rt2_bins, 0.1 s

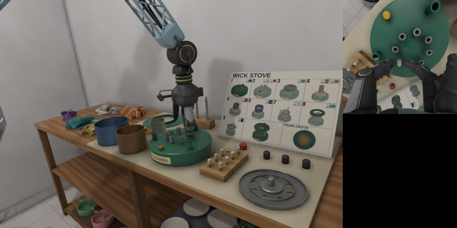R 734 -15 120, 2 5 -100, 42 91 5, 23, tips 0 -24 175, 30 120 161, 0 22 178, -30 120 161. Camera 294 -674 419, 47 83 -28, 85 -52 -12

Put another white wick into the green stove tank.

0 132 122 134 128 128 128 218 128 128 128 128 128 128 128 128 128 128 128 128
